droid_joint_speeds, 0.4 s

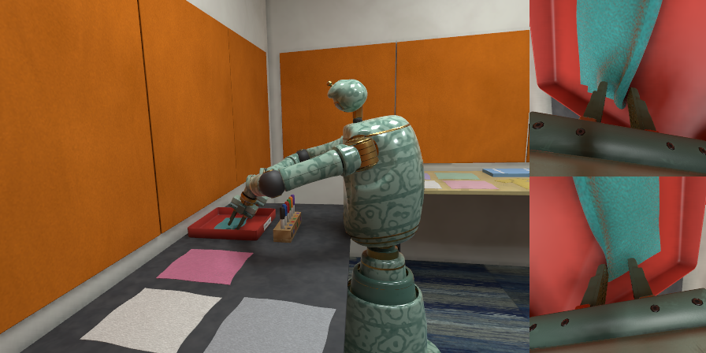R joints 86 22 -93 89 71 -84 8, 615 -80 40, 50 1 -87, 87 3 50, 30. L joints 86 27 -93 93 70 -84 9, 611 107 41, 50 -1 -86, -86 -1 -50, 30. Torso joints 256. Base. Camera 87 1454 493, 27 -95 -17, -96 -26 -5

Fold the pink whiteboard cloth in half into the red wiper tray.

[0.14, 0.09, 0.04, 0.27, 0.20, -0.24, 0.17, 0.66, 0.16, 0.08, 0.02, 0.26, 0.22, -0.23, 0.16, 0.68, -0.002, 0.000, 0.000, 0.000]
